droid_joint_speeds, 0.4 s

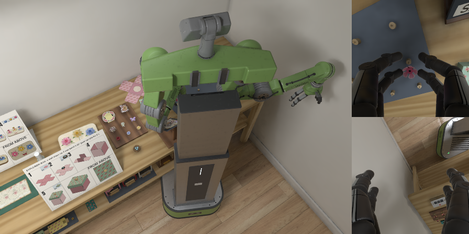R joints 90 -16 92 43 106 164 -74, 79 -610 272, 0 0 -100, 0 100 0, 126, tips 18 -74 147, 18 74 147, -18 74 147, -18 -74 147. L joints -30 -20 14 113 129 137 78, 308 66 58, 0 0 -100, -18 98 0, 27, tips 18 21 146, 18 -22 146, -18 -22 147, -18 22 147. Torso joints 795. Base. Camera -792 218 1602, 54 -7 -84, -12 -99 0

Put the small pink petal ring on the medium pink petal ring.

[0.00, 0.00, 0.00, 0.00, 0.00, 0.00, 0.00, 0.00, 0.000, 0.000, 0.000, 0.000, 0.000, 0.000, 0.000, 0.000, 0.000, 0.000, 0.000, 0.000, 0.61, 0.11, 0.32, -0.23, -0.34, 0.44, -0.76, 0.79, 0.000, 0.003, 0.000, 0.000, 0.000, 0.000, 0.000, 0.000, 0.000, 0.000, 0.000, 0.000, 0.000, 0.000, 0.000, 0.000]
